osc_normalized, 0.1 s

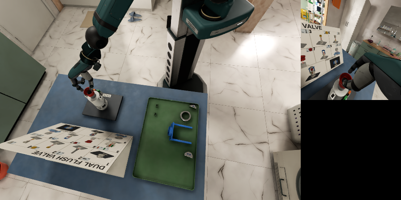R 160 -703 1057, 30 -16 -94, -28 -96 8, 14, tips 15 25 124, 15 66 126, 7 44 74. Base. Camera 562 -524 1582, -39 10 -91, 41 91 -7

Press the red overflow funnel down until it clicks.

[0.001, -0.001, 0.004, 0.044, 0.102, 0.110, 0.80, -0.006, -0.012, 0.006, -0.006, 0.021, 0.012, -0.006, 0.000, 0.006, 0.000, 0.000, 0.000]
